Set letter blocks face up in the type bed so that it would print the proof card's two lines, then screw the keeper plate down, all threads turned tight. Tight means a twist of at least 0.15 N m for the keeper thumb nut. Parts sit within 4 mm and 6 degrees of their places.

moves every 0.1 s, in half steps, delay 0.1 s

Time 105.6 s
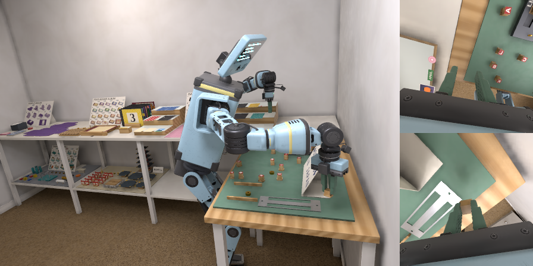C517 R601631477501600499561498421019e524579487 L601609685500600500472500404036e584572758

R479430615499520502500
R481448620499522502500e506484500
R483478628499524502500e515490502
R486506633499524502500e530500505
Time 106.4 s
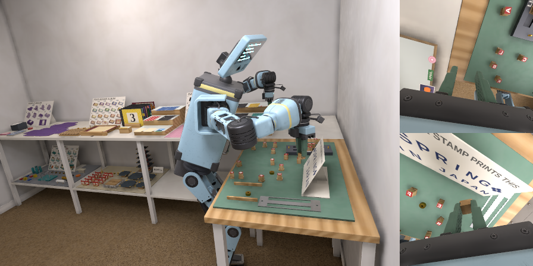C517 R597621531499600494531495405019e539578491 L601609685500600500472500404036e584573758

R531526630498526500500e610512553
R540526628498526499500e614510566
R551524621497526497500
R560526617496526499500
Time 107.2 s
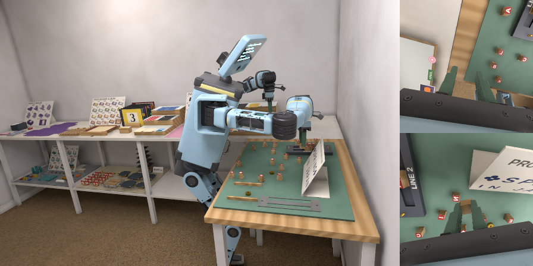C517 R621632585497599489493489401019e583584529 L601609685500600500472500404036e584572758

R588526597497522495500
R585526592497520495500
R570522573499516496500
R554518552499512496500
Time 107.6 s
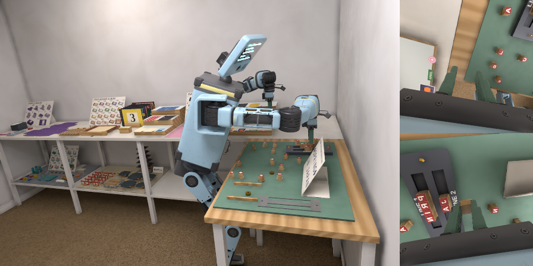C517 R639638606497599486476486404019e593585556 L601609686500600500472500404036e584572758

R532512527500508498500
R515506509500504498500
R506502500
hold
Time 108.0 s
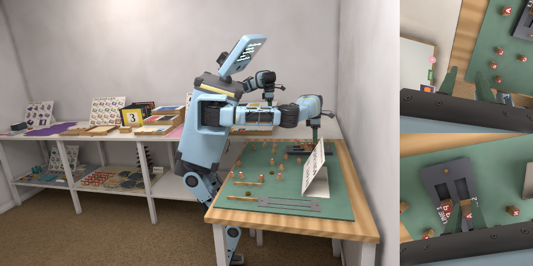C517 R645640611497599486471486405019e593585563 L601609685500600500472500404036e584573758

hold
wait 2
R501500498
R501500496
hold
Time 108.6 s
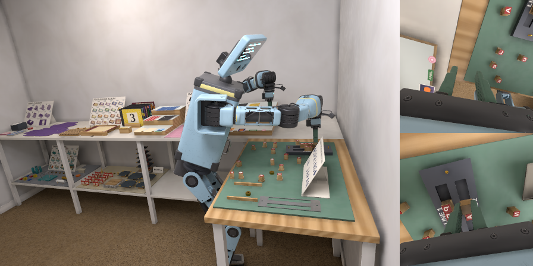C517 R645640611497599486471486405019e593585563 L601609685500600500472500404036e584573758

hold
hold
R499508502
R497518503
R498528500500500498500
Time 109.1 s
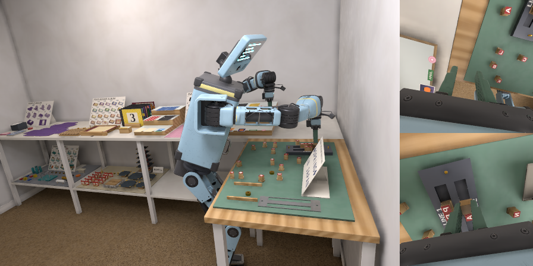C517 R645642611497599486471486405019e593586563 L601609685500600500472500404036e584573758

R500532500
R500530500
R500524500
R500514502
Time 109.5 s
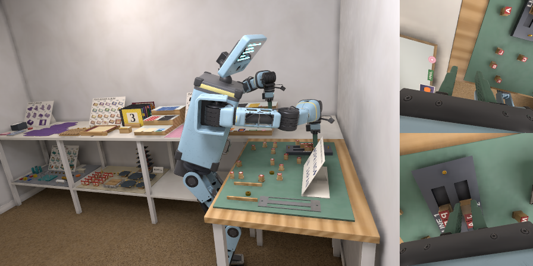C517 R645648611498599486471486405019e593589563 L601609685500600500472500404036e584573758

R501506506502500500500
R499504504512500497500
R494508501519500495500
R494510501519500495500
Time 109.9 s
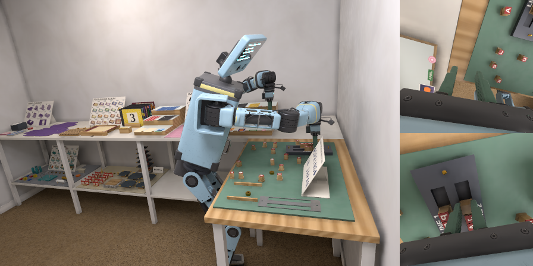C517 R644650611500600493471493405019e592591558 L601609685500600500472500404036e584573758

R496508501514500497500
R499504502508500498500
R500500502
hold
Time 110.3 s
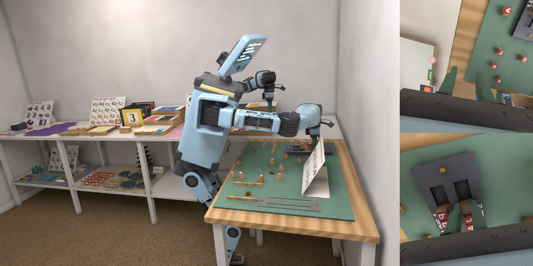C517 R644651611502600499471500404019e591593554 L601609685500600500472500404036e584573758

hold
R500500502500500500512
hold
hold
hold
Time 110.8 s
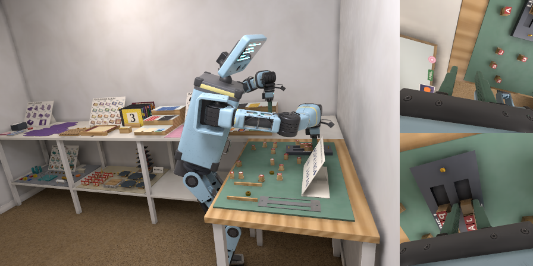C517 R644651611502600499471500404031e591593555 L601609686500600500472500404036e584573758

L516508490
R500498500 L545524472500498500500
R501478498 L574538457500496500500e547516457
R501444498 L593548444500496500500e556516443
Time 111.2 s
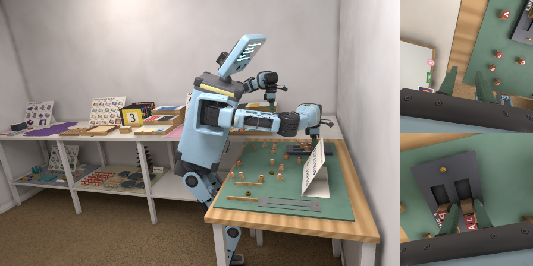C517 R644650611502600499471500404031e591592554 L608613682500600500472500404036e590575753

R498416482500500500505 L601554435500496498500
R491404457 L605556434500496498500
R486404429 L605556434500496498500
R484408411 L605556432500496498500
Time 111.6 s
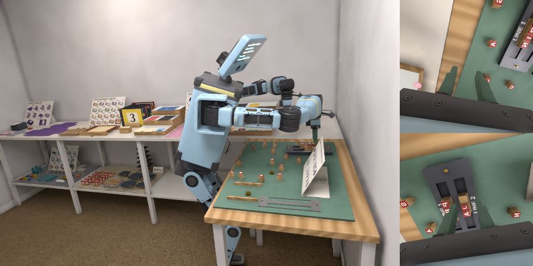C517 R643632605502600500471500404036e590582545 L630624668499600500475500403036e602580736

R482416403 L605556434500496498500
R482418403e469454425 L606556436500496498500
R482432395e463446425 L593550444500496498500
R479456386e450460418 L573538455
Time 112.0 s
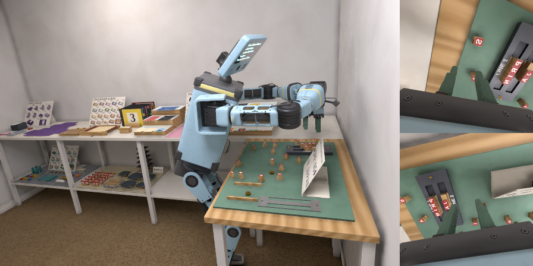C517 R639613584502600500471501404036e583572528 L652637654498600500478500402036e610585715

R478478378500500502500 L548524471499498496500
R477492374 L521510486
R478498373
R478500373499500502500
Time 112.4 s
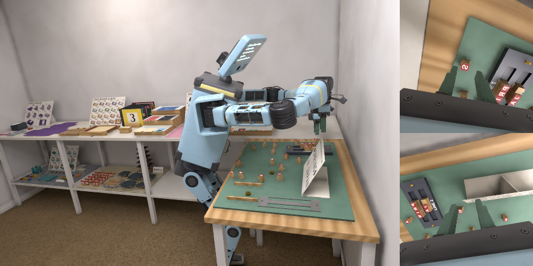C517 R634609557502600500471501404036e570571511 L660641649499600500479500402036e612586709

R478500373
R479500375
R480500389
R484500413
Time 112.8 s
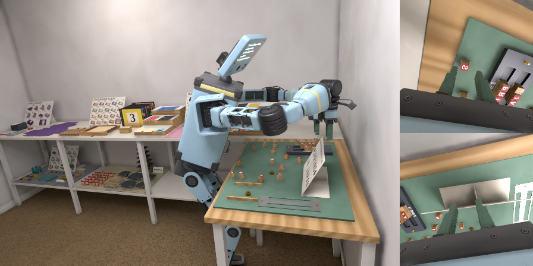C517 R629609529501600500471500404036e558572501 L660641649500600500479500402036e612586709

R490500445500500502500
R497500478
hold
hold
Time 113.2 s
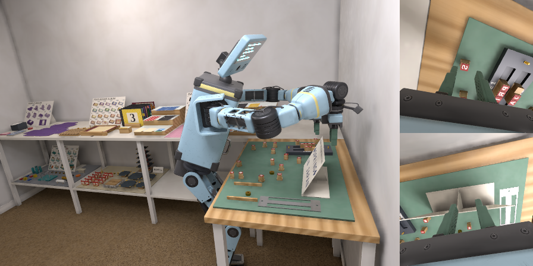C517 R627609520500600500471500404036e555572499 L660641649500600500479500402036e612586709

hold
hold
L500500498
R500500502
hold
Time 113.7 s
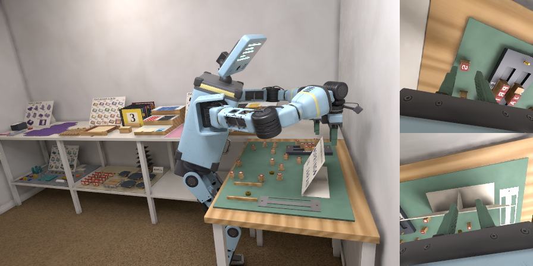C517 R627609520500600500471500404036e555572499 L660641649500600500479500402036e612586709

hold
hold
L495526503500498500500
L489552507
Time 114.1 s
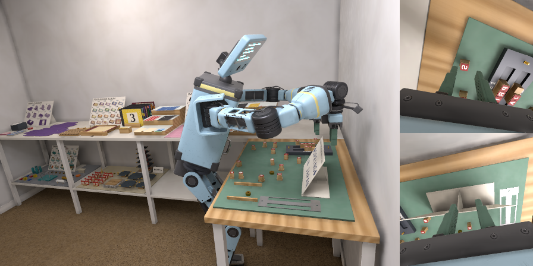C517 R627609520500600500471500404036e555572499 L660643649500600500480500402036e612587709

L490560509
L497548503
L498528500
L500508500
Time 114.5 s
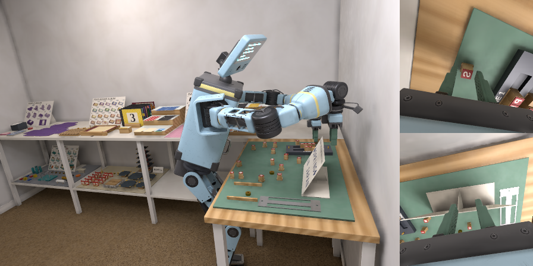C517 R627609520500600500471500404036e555572499 L659653650500600500480500402036e611592710

hold
L500500500500498500464
hold
hold
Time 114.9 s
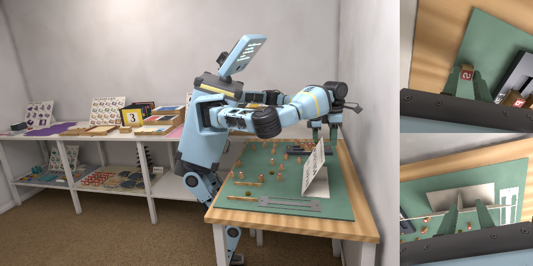C517 R627609520500600500471500404036e555572499 L659653650500600500481500402020e611592710

hold
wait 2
L500476500
L500448500
L500426500
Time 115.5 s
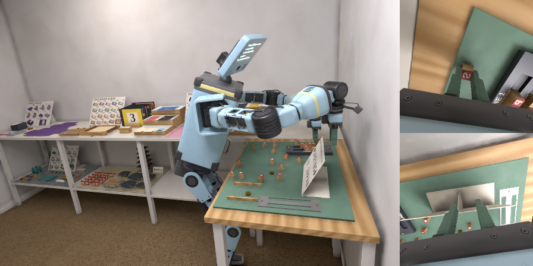C517 R627609520500600500471500404036e555572499 L659649650500600500481500402019e611589711

L498420500
L500432500
L500454500
L500476500
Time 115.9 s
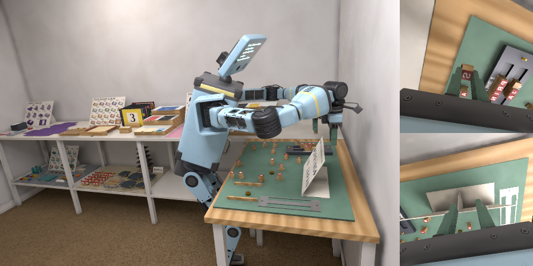C517 R627609520500600500471500404036e555572499 L658634650500600500481500402019e612583711

L500488500
hold
hold
hold
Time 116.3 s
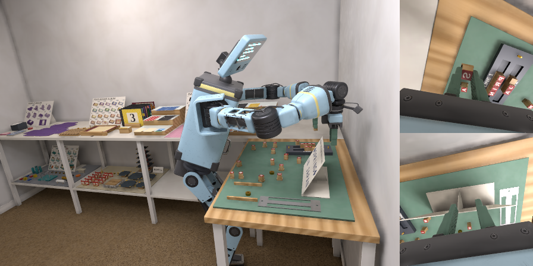C517 R627609520500600500471500404036e555572499 L658632650500600500481500402019e612582711

B499499496
B495498487
B490496473
B485494459
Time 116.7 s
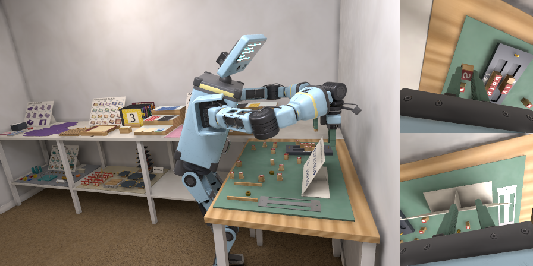C517 R621609515499600500467500406036e548572497 L657632643500600500477500403019e613582706

B481492446
B477492437
B475491431
R499500502 B474491428
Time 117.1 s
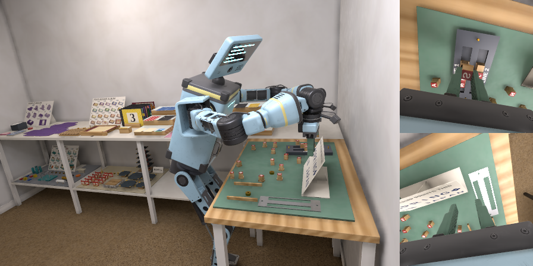C517 R586609494500600500450500413036e511572490 L646632614500600500460500409019e614582684

B475491429
B475491431
B477492437
B481493445
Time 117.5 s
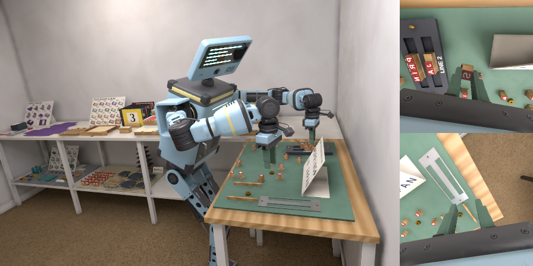C517 R543609479500600500433500426036e470572491 L627632583500600500441500419019e611582659

B485494456
B490496470
L504502499 B495498484
hold
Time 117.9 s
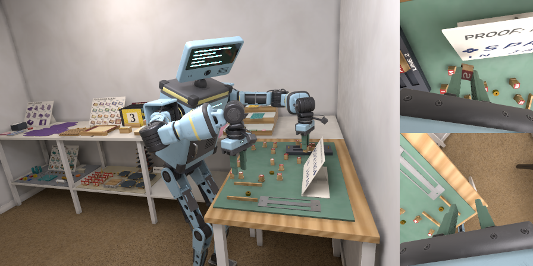C517 R522609475500600500426500433036e450572494 L616632571500600500434500425019e607582647

hold
hold
hold
hold
